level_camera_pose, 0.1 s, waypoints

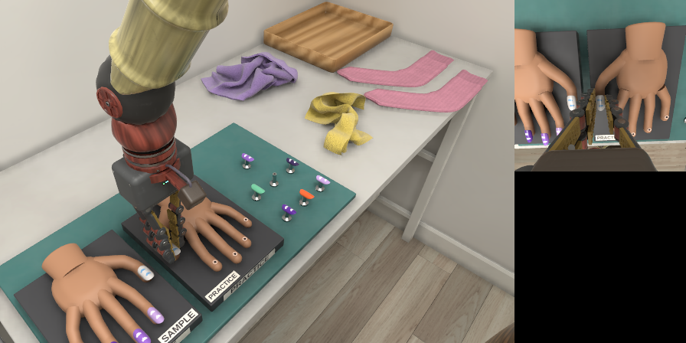R -126 515 387, 0 100 0, 67 0 74, 16. Camera 586, 1 68 73, 100 -2 0
R468629347500600500567500574016

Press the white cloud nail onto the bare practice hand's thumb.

R468631347500600500566500575000
